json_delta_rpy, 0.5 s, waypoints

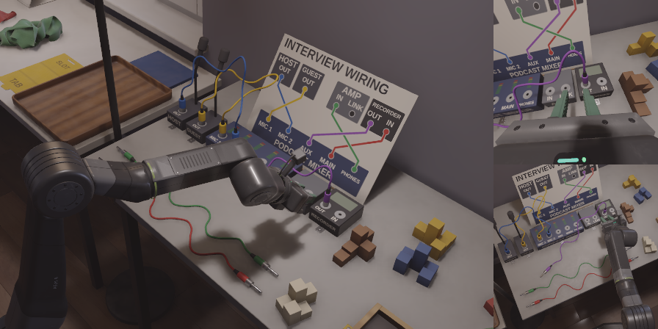R 697 -202 95, 79 -2 -61, -8 -99 -8, 28. Base. Camera -89 -744 974, 56 52 -65, 70 -71 4

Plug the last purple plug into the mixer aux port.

{"arm": {"position": {"x": -35.3, "y": 123.1, "z": 5.3}, "rotation": {"roll": 12.9, "pitch": 26.4, "yaw": -12.8}}, "base": {"forward": 0.1, "left": -0.2, "turn_left": 0.0}}
